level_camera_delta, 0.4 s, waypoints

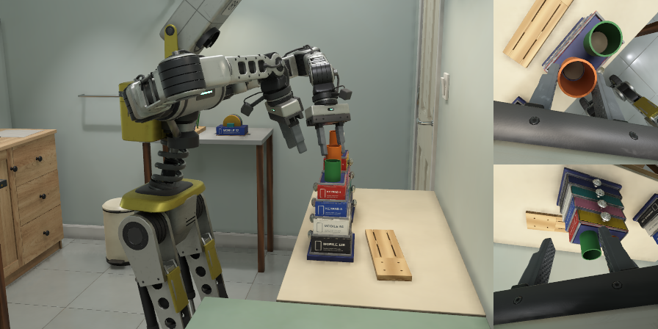R 118 274 1423, 33 94 11, -32 0 95, 56. L 226 310 1533, 11 94 -33, -95 0 -32, 41. Base. Camera 577, 0 22 98, 100 2 0

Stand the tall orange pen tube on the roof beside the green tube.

R500500500500500500500 L500505500500500500498 B500500500
